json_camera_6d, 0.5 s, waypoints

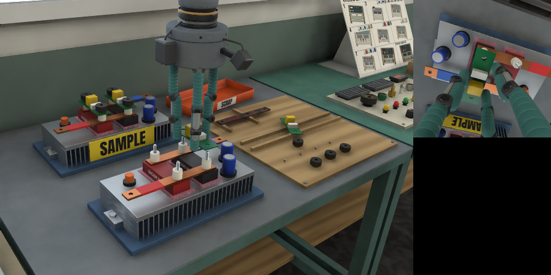R -26 -4 796, -5 89 45, 15 45 -88, 44. Camera 494, 6 -89 -45
{"arm": {"position": [-0.026, -0.004, 0.796], "rotation": [0.987, -0.019, 0.158, 0.150, 0.448, -0.881], "gripper": 0.044}}

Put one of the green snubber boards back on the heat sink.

{"arm": {"position": [-0.026, 0.012, 0.804], "rotation": [0.987, -0.018, 0.159, 0.150, 0.448, -0.881], "gripper": 0.041}}
